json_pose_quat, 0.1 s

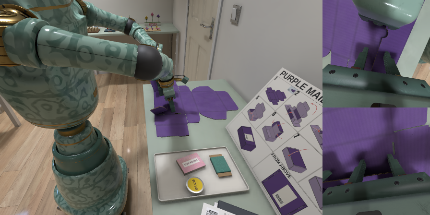R 488 19 16, 21 0 -98, -1 -100 0, 56. L 468 128 40, 22 -27 -94, -98 -5 -21, 40. Base. Camera 374 -680 505, 7 81 -58, 100 -9 -1
{"right": {"position": [0.488, 0.019, 0.016], "rotation": [0.000, 0.995, -0.005, 0.104], "gripper": 0.056}, "left": {"position": [0.468, 0.128, 0.040], "rotation": [0.020, 0.704, -0.689, 0.173], "gripper": 0.040}, "base": [0.000, 0.000, 0.000]}

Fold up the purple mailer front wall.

{"right": {"position": [0.487, 0.018, 0.005], "rotation": [0.000, 0.995, -0.002, 0.095]}, "left": {"position": [0.475, 0.129, 0.026], "rotation": [0.009, 0.702, -0.688, 0.182]}}
